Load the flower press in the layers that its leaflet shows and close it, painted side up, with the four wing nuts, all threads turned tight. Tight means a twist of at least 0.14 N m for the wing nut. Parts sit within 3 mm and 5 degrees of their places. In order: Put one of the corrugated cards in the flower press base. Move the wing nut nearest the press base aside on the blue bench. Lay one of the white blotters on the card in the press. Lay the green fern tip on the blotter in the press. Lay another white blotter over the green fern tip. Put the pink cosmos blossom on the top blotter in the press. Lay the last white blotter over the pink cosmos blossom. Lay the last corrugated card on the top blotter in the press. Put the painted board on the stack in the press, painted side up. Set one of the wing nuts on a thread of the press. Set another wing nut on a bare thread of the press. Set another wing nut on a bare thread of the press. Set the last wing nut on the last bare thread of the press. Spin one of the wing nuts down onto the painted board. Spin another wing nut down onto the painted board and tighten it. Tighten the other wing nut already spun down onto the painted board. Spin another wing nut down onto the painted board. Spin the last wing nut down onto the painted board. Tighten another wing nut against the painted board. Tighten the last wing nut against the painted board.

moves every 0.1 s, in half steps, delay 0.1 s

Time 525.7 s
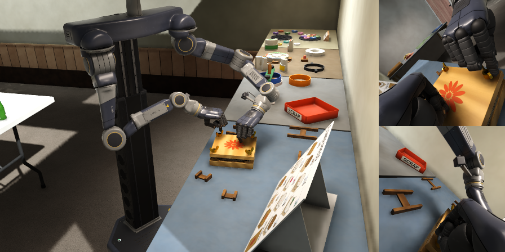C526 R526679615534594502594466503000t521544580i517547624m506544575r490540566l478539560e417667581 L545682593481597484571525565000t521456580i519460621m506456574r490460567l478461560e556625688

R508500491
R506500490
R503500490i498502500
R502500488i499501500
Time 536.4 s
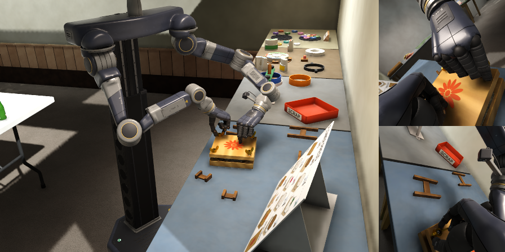C526 R524680612500600500592500540010t515529624i516565626m506544575r490540566l478539560e437653563 L546682594481597484572525565000t521456581i517449625m506456574r490460567l478461560e556625689

R500500497500504500500 Li492489501
R500500497500510500500t500505500i500493500
R498500499500514500500i500498499 Li492490501
R498500499500518500500t501508498i502490497m500500499l501500499
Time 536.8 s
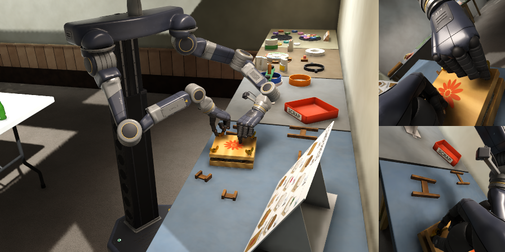C526 R525680612500600500594500535005t515532625i515561626m506544575r490540566l478539560e437653564 L546682594481597484571525565000t521456581i517449625m506456574r490460567l478461560e556625689

R498500499500526500500t502519493i504480492m500500497r500500497l501501498
R498500499500528500500t503528488i505472487l501501497 Li493491501
Ri505472487m500500497r500500497
R497500500500504500500t504527489i504472487m500500497r500500497l501500497 Li493492501
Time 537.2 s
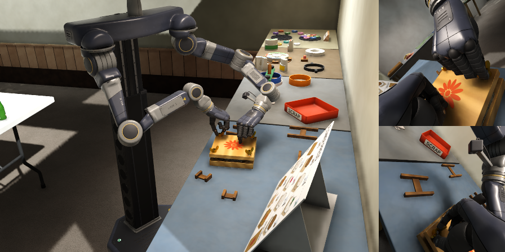C526 R525680611500600500598500518002t514534624i517559626m506544572r490540563l479540557e436655566 L546682594481597484571525565000t521456581i517449625m506456574r490460567l478461560e556625689

Rt506527489m500500497r500500497
Rm500500497l500500498
R500502497500504500500t506522492i504478491m500500497r500501497l500500498 Li494493501
R498502499500516500500t504514495i502486495m500500497l500500498 Li494494501
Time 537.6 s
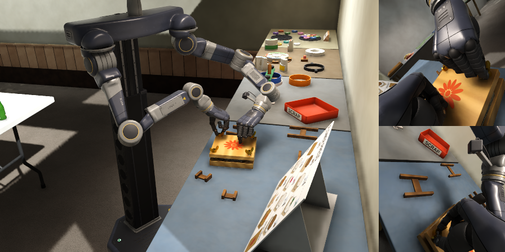C526 R525680612500600500598500517002t514534624i516559626m506544569r490540560l479540555e436655567 L546682594481597483571525565000t521456581i517450625m506456574r490460567l478461560e556625689

R497502497500528500500t504513496m500500497r500501497l500501498
R497502497500534500500t504516494i502484494m500500497r500501497l500501498
R498502496500534500500t506519493i503480492m500500497e511504512 Li495495501
R498502496500534500500t508522492i504478491r500501499l500501499
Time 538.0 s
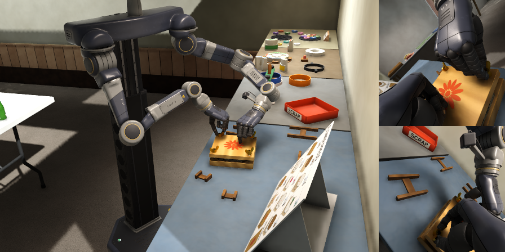C526 R525680612500600500600500497003t511534624i516559626m506544565r490541557l478541552e437656570 L545682594481597483571525565000t521456581i517449625m506456574r490460567l478461560e556625689

R497502495500532500500t510525490i505476489m500501498r500501499l500501499
R497502495500524500500t510528489i505474488r500502499
R497502495499518502500t511528488 Li495496500
R497502495500514503500t512528488i505473487
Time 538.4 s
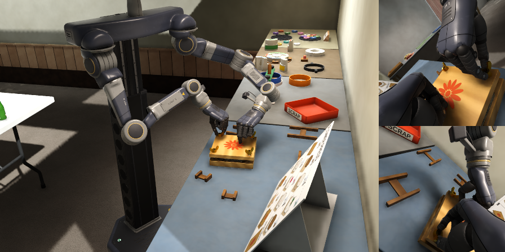C526 R525680612501600500598499478002t510534624i516558625m506545563r490543556l478542551e439657572 L545682594481597483571525565000t521456581i517450625m506456574r490460567l478461560e556625689

R497502495502512501500
R498502496500512500500 Li494493501
R498502496499514502500t513528488 Li496498501
R498502496499514502500
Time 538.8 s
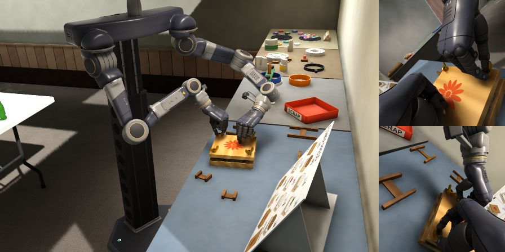C526 R525680612501600501595500470002t510535623i518558626m506545563r490543556l478542551e440657573 L545682594481597483571525565000t521456581i517450625m506456574r490460567l478461560e556625688

R498502496499514502500t515528488i503472487 Li496499500
R498502496499514502500 Li496497500
R498502496499512502500t517529488 Li497499500
R497502495502514501500
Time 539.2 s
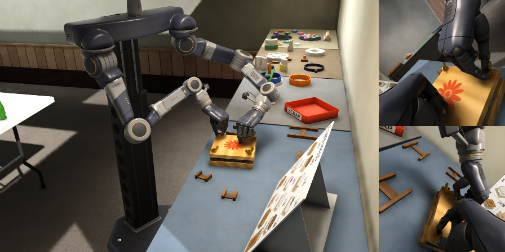C526 R525680612501600500593500462001t508535623i518557626m506545563r490543556l478542551e442657575 L545682594481597483571525565000t521456581i517452625m506456574r490460567l478461560e556625688

R497502495500518503500t519529487
R497502495499526502500 L499522502
R498500499500498500500t521530487i503472486
hold
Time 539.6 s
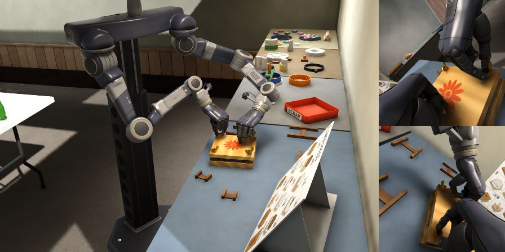C526 R525680612501600501588500453000t506536623i519557626m506545563r490543556l478542551e444657577 L545682594481597483571525565000t521456581i517451625m506456574r490460567l478461560e556625688

hold
Li497499500
hold
hold
R495500496499514502500
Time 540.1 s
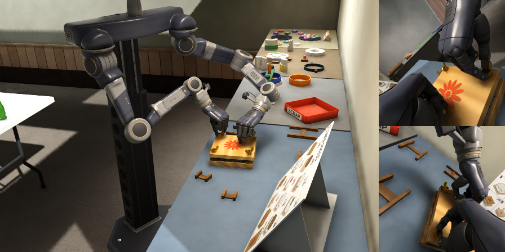C526 R525680612501600502591500459001t507535623i518557626m506545563r490543556l478542551e442657576 L545682594481597483571525565000t521456581i517451625m506456574r490460567l478461560e556625688

R495500496496526502500 Li497500500
R497500495496532505500
R495500493497530503500
R495500493499522502500
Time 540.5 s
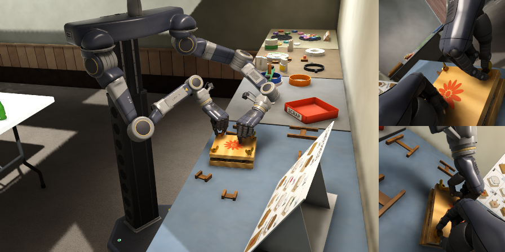C526 R525680612500600501584500446000t504537622i518557626m506545563r490543556l478542551e445657578 L545682594481597483571525565000t521456581i517451625m506456574r490460567l478461560e556625689

Rt514525490i503471486 L497522500i498501499
Li498502499
hold
R497500497500500500500 Li499504499
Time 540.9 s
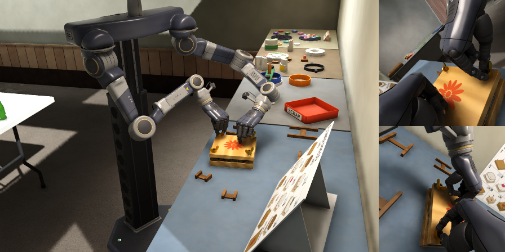C526 R525680612501600501581500442000t503542620i518556626m506545563r490543556l478542551e446656579 L545682594481597483571526565000t521456581i517451625m506456574r490460567l478461560e556625688

R496500499 Li498502499
hold
hold
R494500495499486502500 Li498499500
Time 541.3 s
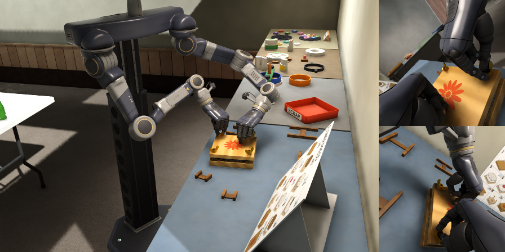C526 R525680612501600501582500443000t503542620i518556626m506545563r490543556l478542551e446656579 L545682593481597483571525565000t521456580i517453624m506456574r490460567l478461560e556626688

R491500492499466502500t514514495i503478489m500500502r500499502l500500501
R491500492497456500500t511501501i500493496m500498504r500497503l500499503 L497520503
R494502492498454499500t509490503i499505499m500497508r500498505l501497506 Li497499500
R494502492500454500500t509487504i499507500m500499506r500498509l501498504
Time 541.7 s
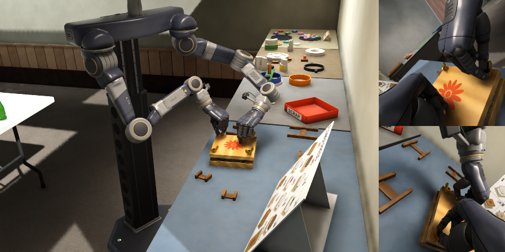C526 R525680612499600499594500466000t506541621i517558626m506544566r490541558l478541553e443657576 L545682593481597483571525565000t521456580i517453624m506456574r490460567l478461560e556626688

R495502493501454498500t510485504i498508500m500500504e475500474 Li497498500
R498500496500466497500t510484504i498507500m500500502l500500502 L497522503
R501492496500480497500t508490502i497506500m500500502
R501478496500490500500m500500502
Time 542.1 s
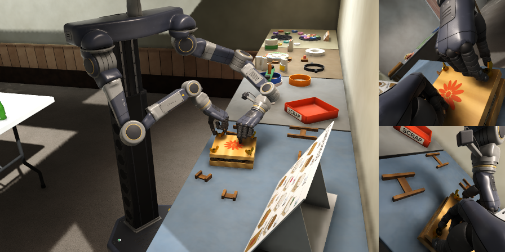C526 R524680612500600499600500494013t516526625i516565625m506543571r490540566l478539557e438657571 L545682593481597483571525565000t521456580i517453624m506456574r490460567l478461560e556626688

R500466497500494500500t501499500m500500502l501500502 Li497498501
R495458490500488500500t497504499i499499500m500501502
R490460478500476500500t496506499i500498500 Li497497501
R485468453500452500500i500497500l500500501 Li498499500
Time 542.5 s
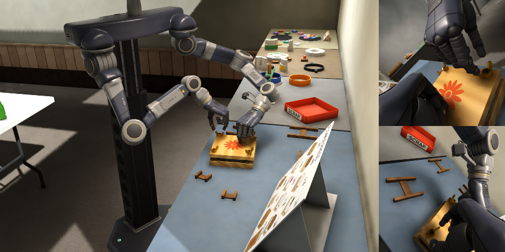C526 R524673610499600499600501503016t518525625i514568626m506543574r490540566l479539559e440655569 L545682593481597483571525565000t521456580i517452625m506456574r490460567l478461560e556626689

R479478432500430500500i500497500 Li498500500
R477488422501422498500
R477496422501420498500
R477500422500418500500i500499500 Li498499500
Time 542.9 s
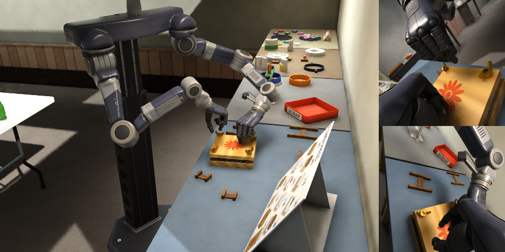C526 R519669596500600499586501551011t516529625i515566626m506544574r490540566l479539560e433652559 L545682593481597483571525565000t521456580i517453624m506456574r490460567l478461560e556626689

R477506425500418500500
R479512429500422500500 L499522504
R479520438500430500500e518462473
R487526460500456500500 L499520504i498499500
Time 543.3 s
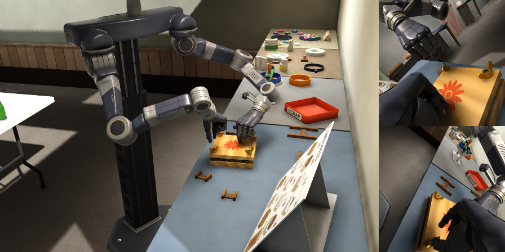C526 R514671580501600499543501590011t516529625i515565626m506544574r490540566l479539560e433644551 L545682593481597483571525565000t521456580i517452624m506456574r490460567l478461560e556626689

R494528482500480500500
R497518497 Li498499500
R499506502 Li497498501
hold
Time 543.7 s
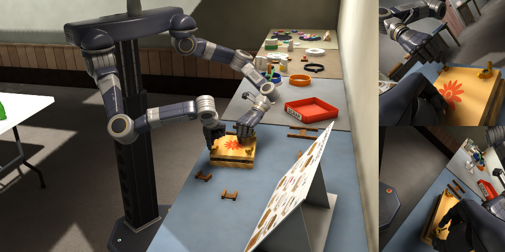C526 R513675576501600499530501596011t516529625i515565626m506544574r490540566l479539560e435642549 L545682593481597483571525565000t521456580i517452624m506456574r490460567l478461560e556626689

Li498499500
Li498500500
L497520500i498499500
Li498498500
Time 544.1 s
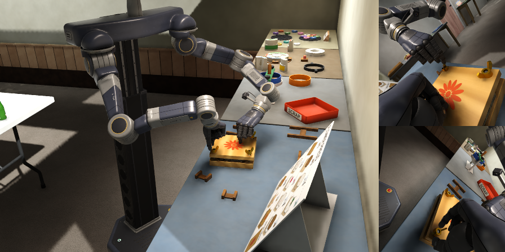C526 R513675576501600499530501595011t516529625i515565626m506544574r490540566l479539560e435642549 L545682593481597483571525565000t521456580i517452624m506456574r490460567l478461560e556626689

L497522503
R502500501
hold
hold
hold
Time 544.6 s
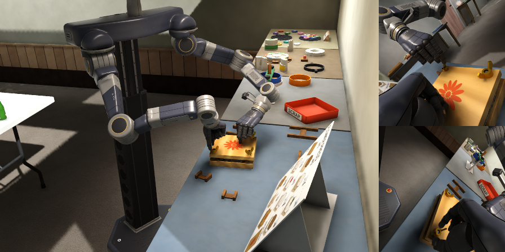C526 R514675576501600499530501595011t516529625i515565626m506544574r490540566l479539560e435642550 L545682593481597483571525565000t521456580i517454624m506456574r490460567l478461560e556626689

R508510506500502500500
R517520511502504501500 Li497496501
R513524509
R507520504
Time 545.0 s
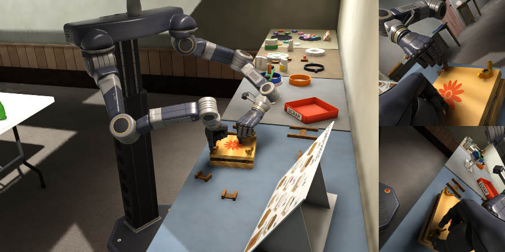C526 R516678578500600500531500595011t516529625i515565626m506544574r490540566l479539560e436642550 L545682593481597483571525565000t521456580i517453624m506456574r490460567l478461560e556626689

R502512501 Li497496501
R498504499 Li497496501
hold
hold
R498500499501504498500t500504500i501494500 Li497496501
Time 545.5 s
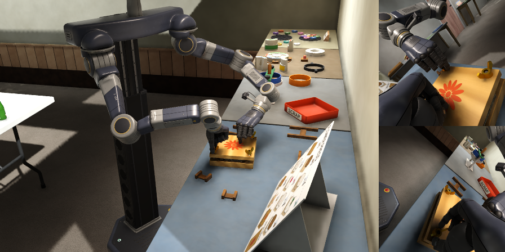C526 R516680578500600499531500595011t516529625i515565626m506544574r490540566l479539560e437643551 L545682593481597483571525565000t521456580i517453624m506456574r490460567l478461560e556626689

R498500499501508498500t500505500
R500500500503512500500t500505500i501493500 Li497496501
R500500500502518501500t499505500i500499500
R498500499500524500500t500506498i501492498
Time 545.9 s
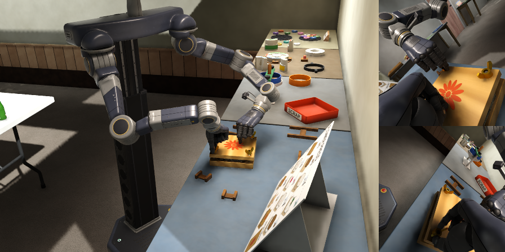C526 R516680578501600501537499593005t516532625i516561626m506544574r490540566l479539560e435644552 L545682593481597483571525565000t521456580i517452625m506456574r490460567l478461560e556626689

R498502499500526500500t501517494i503483493m500500497r500500497l500500498
R500502500500518500500t503525489i505473487l501500497
Rt504528488i505472486m500500497
R498500499i505472487m500500497r500500497l501501497
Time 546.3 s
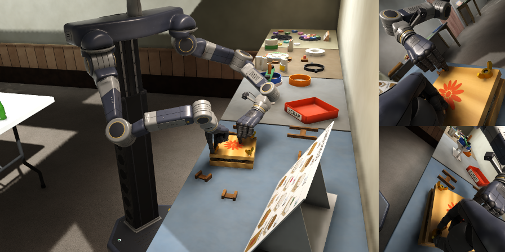C526 R516680578500600501551499586003t515534624i516559625m506544572r490540564l479539558e432647553 L545682593481597483571525565000t521456580i517452625m506456574r490460567l478461560e556626689

Rm500500497r500500497
Rm500500497l500500498
Rm500500497r500500497l500500498
hold
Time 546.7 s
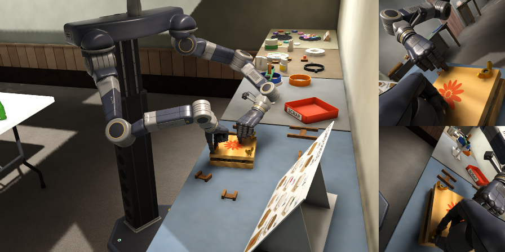C526 R516680578500600501552499586002t515534624i516559625m506544568r491540560l479540555e431647553 L545682593481597483571525565000t521456580i517452625m506456574r490460567l478461560e556626689

R498502499m500500497r500500497l500501498 Li498497500
hold
Rm500500497r499501498l500501498
Li497495501
hold
R498500499500508500500t505527488m500501498r500502499l500501499
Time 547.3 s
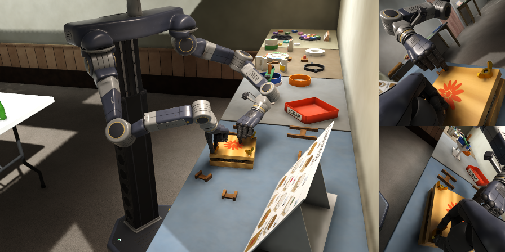C526 R516681578501600501551499586002t515534624i516559626m507544564r490541557l479541552e431647553 L545682593481597483571525565000t521456580i517453624m506456574r490460567l478461560e556626689

R498500499500522500500e483508501
R498500499500532500500
R500500497500536500500
R500500497500534500500 Li497494501
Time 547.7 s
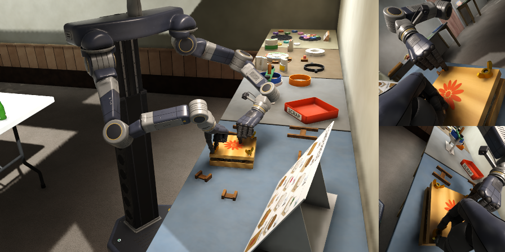C526 R516680578500600501563499578003t512534624i516559626m507545562r490542556l478542551e428649554 L545682593481597483571525565000t521456580i517453624m506456574r490460567l478461560e556626689

R500500497500534500500
R500500497500534500500t511527489r500501499
R501500496500536500500 Li497494501
R501500496500536500500
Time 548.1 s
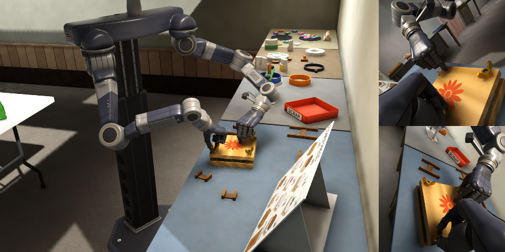C526 R516681578500600501580499560002t510535623i517558626m507545562r490542556l478542551e424653557 L545682593481597483571525565000t521456580i517452624m506456574r490460567l478461560e556626689

R501500496499536502500t514527488i504473487 Li497493501
R501500496497530500500t517527488 Li497492502
R500500494498522499500t519528488i504473487
R500500494498516499500e493502502 Li497492502
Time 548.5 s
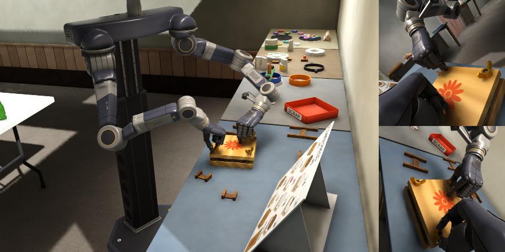C526 R516681578500600501592499540001t506535623i518557625m507545562r490543556l478542551e421656561 L545682594481597483571525565000t521456580i517452624m506456574r490460567l478461560e556626689

R500500494497514500500t521528488
R501500493497516500500t523529488 L497522500i497493501
R501500493497516500500t513526490i503472486
R498500499500496500500 Li497493501
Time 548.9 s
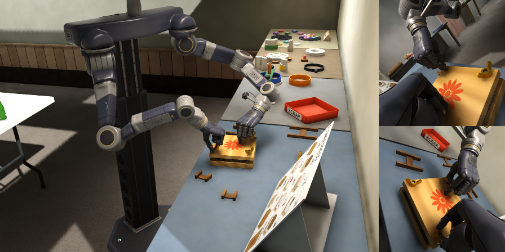C526 R516681579501600501595499532000t503536622i518557625m507545562r490543556l478542551e420657561 L545682594481597483571525565000t521456580i517451625m506456574r490460567l478461560e556626689

Li497492501
hold
hold
Li496490502
